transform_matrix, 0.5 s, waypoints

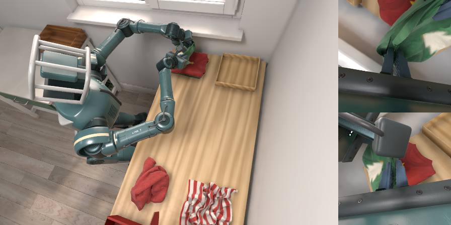R 569 192 166, 64 54 -55, 60 -79 -8, 7. L 625 284 161, 45 27 -85, -87 33 -35, 7. Base. Camera 401 -562 1045, -1 45 -89, 95 -26 -14
right matrix: 0.481 0.602 0.637 0.569 0.277 -0.794 0.542 0.192 0.832 -0.084 -0.548 0.166; gripper: 0.007
left matrix: -0.188 -0.874 0.448 0.625 -0.903 0.334 0.272 0.284 -0.388 -0.353 -0.851 0.161; gripper: 0.007
base: 0.000 0.000 0.000

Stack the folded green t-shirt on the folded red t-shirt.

right matrix: 0.481 0.601 0.638 0.597 0.276 -0.795 0.541 0.176 0.832 -0.084 -0.548 0.131; gripper: 0.005
left matrix: -0.161 -0.865 0.474 0.654 -0.915 0.311 0.257 0.268 -0.370 -0.393 -0.842 0.127; gripper: 0.005
base: 0.000 0.000 0.001
